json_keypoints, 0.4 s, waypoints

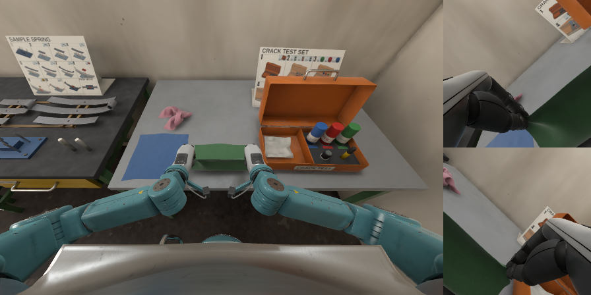R 416 -95 925, 44 0 -90, 90 0 44, 0, tips 12 42 124, 18 50 125, 4 49 126. L 416 110 925, 44 0 -90, -90 -1 -44, 0, tips 14 -45 125, 20 -52 126, 4 -48 126. Base. Head 0 54. Camera 126 0 1399, 58 0 -81, 0 -100 0
{"right": {"points": [363.3, -94.8, 1032.9, 406.9, -95.3, 920.7, 424.8, -95.2, 929.5], "thumb": [12.1, 41.9, 124.4], "index": [17.5, 49.6, 125.2], "middle": [4.2, 49.0, 126.0]}, "left": {"points": [362.9, 110.0, 1032.4, 406.6, 110.1, 920.1, 424.5, 110.2, 928.9], "thumb": [13.6, -44.6, 124.8], "index": [20.3, -51.6, 126.0], "middle": [4.2, -48.1, 126.1]}, "base": [0.0, 0.0, 0.000], "head": [0.001, 0.948]}

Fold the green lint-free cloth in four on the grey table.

{"right": {"points": [435.0, -95.3, 1034.6, 449.7, -95.5, 915.1, 469.3, -95.5, 919.2], "thumb": [17.4, 62.6, 115.3], "index": [19.2, 35.6, 119.4], "middle": [4.9, 42.2, 122.2]}, "left": {"points": [435.2, 111.1, 1034.2, 449.9, 110.9, 914.7, 469.5, 111.0, 918.8], "thumb": [17.6, -66.5, 115.8], "index": [19.5, -35.3, 119.2], "middle": [4.9, -39.9, 121.4]}, "base": [0.0, -0.1, 0.000]}
